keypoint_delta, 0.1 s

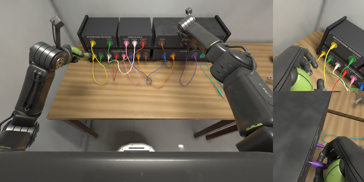R 312 478 631, -12 89 44, 99 16 -5, 0, tips 14 35 106, 19 55 108, 7 45 62, -10 44 55, -22 42 50. L -237 371 437, 52 66 54, 81 -17 -57, 15, tips 17 -26 107, 17 -68 108, 6 -44 74, -10 -40 66, -21 -39 59. Base. Head 0 58. Camera 639, 0 85 53, 100 0 0

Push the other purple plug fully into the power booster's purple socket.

R499498506504499502495498503t508529478i508471474m500500500r500500500l500500500 L500500501504500498496502503t500501500i500500500m500500500r500500500l500500500
